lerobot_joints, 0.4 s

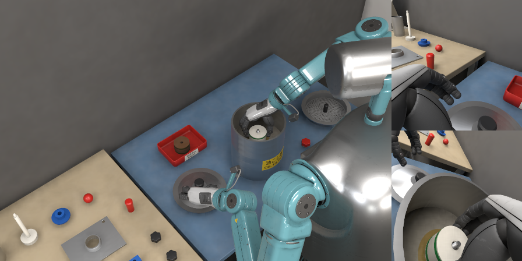R joints 96 27 -105 113 53 -50 54, 443 6 149, -3 1 -100, 67 74 -1, 49, tips 15 12 125, 21 77 126, 4 76 125. L joints -16 26 -13 137 -22 -66 108, 411 264 93, 62 -35 -71, -49 -87 0, 65, tips 15 -7 124, 21 -86 125, 4 -86 125. Torso joints 295. Base. Camera -305 686 1283, 58 -34 -74, -57 -82 -6
{"right_j1.pos": 95.6, "right_j2.pos": 26.6, "right_j3.pos": -105.0, "right_j4.pos": 113.0, "right_j5.pos": 53.3, "right_j6.pos": -49.7, "right_j7.pos": 54.1, "right_grip.pos": 51, "right_thumb_x.pos": 15.3, "right_thumb_y.pos": 12.0, "right_thumb_z.pos": 124.5, "right_index_x.pos": 21.3, "right_index_y.pos": 77.0, "right_index_z.pos": 125.5, "right_middle_x.pos": 3.8, "right_middle_y.pos": 75.8, "right_middle_z.pos": 125.5, "left_j1.pos": -16.2, "left_j2.pos": 25.8, "left_j3.pos": -12.6, "left_j4.pos": 136.6, "left_j5.pos": -22.0, "left_j6.pos": -66.0, "left_j7.pos": 107.7, "left_grip.pos": 67, "left_thumb_x.pos": 14.8, "left_thumb_y.pos": -6.7, "left_thumb_z.pos": 124.4, "left_index_x.pos": 21.4, "left_index_y.pos": -85.9, "left_index_z.pos": 125.4, "left_middle_x.pos": 4.0, "left_middle_y.pos": -86.5, "left_middle_z.pos": 125.3, "t1.pos": 295.4, "forward.pos": 0.0, "left.pos": 0.0, "turn_left.pos": 0.0}

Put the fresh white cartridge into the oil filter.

{"right_j1.pos": 95.2, "right_j2.pos": 26.5, "right_j3.pos": -105.1, "right_j4.pos": 112.9, "right_j5.pos": 52.9, "right_j6.pos": -49.6, "right_j7.pos": 54.2, "right_grip.pos": 36, "right_thumb_x.pos": 16.3, "right_thumb_y.pos": 19.8, "right_thumb_z.pos": 123.5, "right_index_x.pos": 21.2, "right_index_y.pos": 71.7, "right_index_z.pos": 124.4, "right_middle_x.pos": 3.8, "right_middle_y.pos": 72.6, "right_middle_z.pos": 124.4, "left_j1.pos": -16.1, "left_j2.pos": 25.8, "left_j3.pos": -12.6, "left_j4.pos": 136.6, "left_j5.pos": -22.0, "left_j6.pos": -66.0, "left_j7.pos": 107.7, "left_grip.pos": 67, "left_thumb_x.pos": 14.8, "left_thumb_y.pos": -6.4, "left_thumb_z.pos": 124.4, "left_index_x.pos": 21.3, "left_index_y.pos": -85.9, "left_index_z.pos": 125.4, "left_middle_x.pos": 3.9, "left_middle_y.pos": -87.1, "left_middle_z.pos": 125.3, "t1.pos": 295.3, "forward.pos": 0.0, "left.pos": 0.0, "turn_left.pos": 0.0}
